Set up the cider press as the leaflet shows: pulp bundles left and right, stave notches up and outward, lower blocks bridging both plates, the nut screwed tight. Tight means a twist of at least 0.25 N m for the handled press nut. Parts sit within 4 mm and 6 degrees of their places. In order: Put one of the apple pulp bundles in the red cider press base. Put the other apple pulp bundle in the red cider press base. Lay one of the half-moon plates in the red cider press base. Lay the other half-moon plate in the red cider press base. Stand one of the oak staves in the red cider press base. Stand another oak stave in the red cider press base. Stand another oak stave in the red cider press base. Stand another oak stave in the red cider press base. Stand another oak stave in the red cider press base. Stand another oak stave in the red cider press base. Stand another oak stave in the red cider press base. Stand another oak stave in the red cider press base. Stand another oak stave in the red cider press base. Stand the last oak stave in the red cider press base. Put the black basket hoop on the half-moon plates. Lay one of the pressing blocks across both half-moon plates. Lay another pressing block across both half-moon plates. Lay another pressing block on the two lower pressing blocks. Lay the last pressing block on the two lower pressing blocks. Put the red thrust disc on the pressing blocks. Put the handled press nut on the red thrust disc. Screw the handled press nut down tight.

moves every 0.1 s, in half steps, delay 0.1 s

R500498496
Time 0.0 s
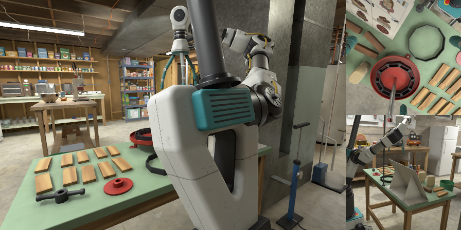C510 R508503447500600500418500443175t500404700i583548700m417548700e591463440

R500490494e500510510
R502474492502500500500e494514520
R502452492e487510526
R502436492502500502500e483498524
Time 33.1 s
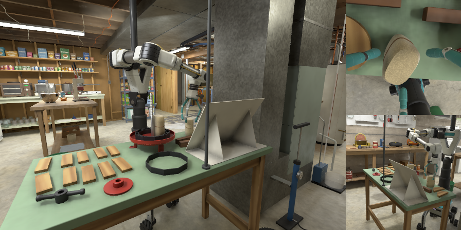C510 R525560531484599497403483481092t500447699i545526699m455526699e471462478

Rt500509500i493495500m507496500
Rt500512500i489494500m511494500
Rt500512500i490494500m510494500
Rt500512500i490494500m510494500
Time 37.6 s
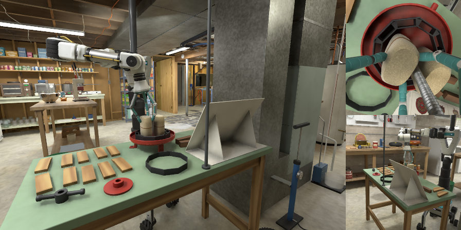C510 R465545472513599507585486551058t500462699i531516699m470516699e368458461

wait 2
R498498504t500511498i491491498m508492498
Rt500500501i500500501m500500501
Rt500499500i501500500m499500500
Rt500499500i501500500m499501500
Rt500498499i502500499m499500499
Rt500498500i503501500m499501500
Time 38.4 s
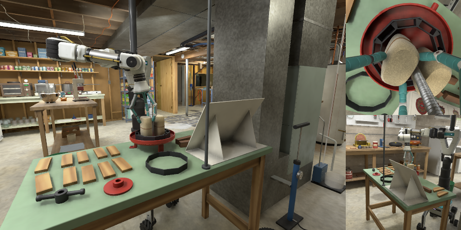C510 R465545472513599507585485551063t500459699i532518699m468518699e368458461

Rt500492500i510505500m490506500
R500498502i509506501m488508500
Rt500496500m492505500
Rm498502500
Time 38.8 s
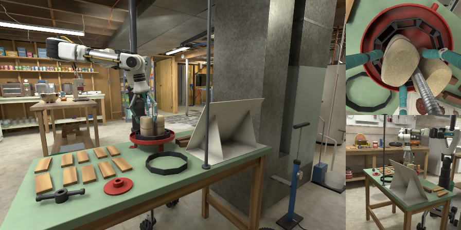C510 R465546472513599507585485551083t500452699i541523699m458524699e368458461

R500492504m501500500
R500480504
R504458504500498500500
R512434504
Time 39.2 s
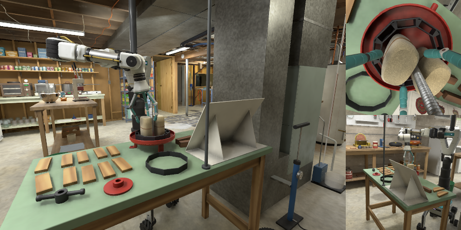C510 R465544472513599507585485551084t500452699i542524700m457525699e368458461

R536422507498496502500t500494500i505503500m496502500
R570422512496492502500t500493500i506504500m495503500
R604442522496488504500
R631470531496486504500e647466463
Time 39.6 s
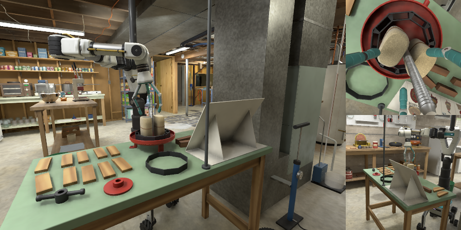C510 R471533473512599506583486554095t500446699i547527700m454527699e373455460

R643498545496486506500
R649518555494486504500
R645530565494488504500
R640538573494488504500
